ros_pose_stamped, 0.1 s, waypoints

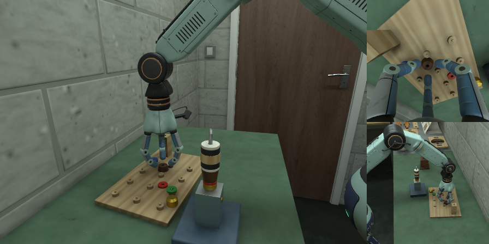R 507 219 905, -1 -1 -100, -65 76 0, 35, tips 0 -26 147, 22 13 147, -22 13 147. Base. Camera 133 633 1190, 56 -77 -30, -82 -58 -2
pose: {position: {x: 0.5069, y: 0.2189, z: 0.9049}, orientation: {x: 0.347, y: -0.938, z: 0.002, w: 0.005}}
gripper: {position: 0.0352}
thumb: {thumb_x: 0.0000, thumb_y: -0.0256, thumb_z: 0.1472}
index: {index_x: 0.0222, index_y: 0.0126, index_z: 0.1467}
middle: {middle_x: -0.0222, middle_y: 0.0129, middle_z: 0.1469}
base: {forward: 0.0000, left: 0.0000, turn_left: 0.000}

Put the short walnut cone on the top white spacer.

pose: {position: {x: 0.5071, y: 0.2180, z: 0.8927}, orientation: {x: 0.348, y: -0.938, z: 0.002, w: 0.004}}
gripper: {position: 0.0350}
index: {index_x: 0.0223, index_y: 0.0125, index_z: 0.1466}
middle: {middle_x: -0.0223, middle_y: 0.0129, middle_z: 0.1469}
base: {forward: -0.0001, left: -0.0001, turn_left: 0.000}
